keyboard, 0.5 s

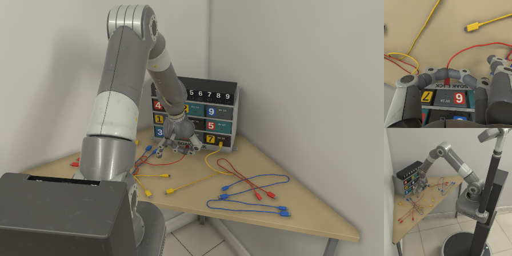R -33 889 1071, 13 99 8, -93 9 36, 0, tips 0 -11 159, 30 96 176, 0 7 161, -30 96 176. Base. Camera 955, 0 59 81, 100 1 0

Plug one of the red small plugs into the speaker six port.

> d27 f23 w44 k1 q7 l4 thumb 0 -2 1 index 0 -3 1 middle 0 2 2 ring 0 -1 0
